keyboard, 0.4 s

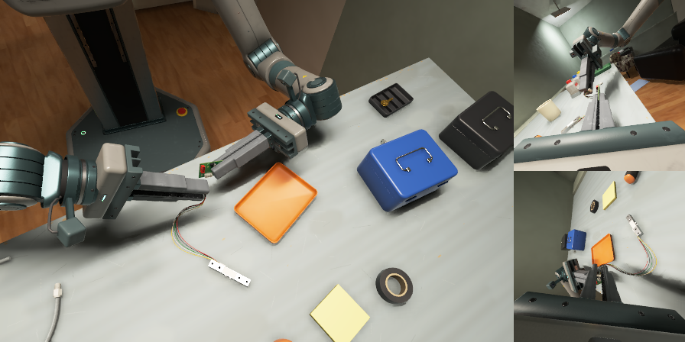R -54 516 234, 84 51 20, -47 85 -22, 11. L -24 539 289, -79 12 -60, -53 38 76, 3. Camera 621, 8 88 47, 100 -9 0

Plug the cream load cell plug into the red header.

R> d7 r9 w1 k8 q6 l12 x11 L> x3
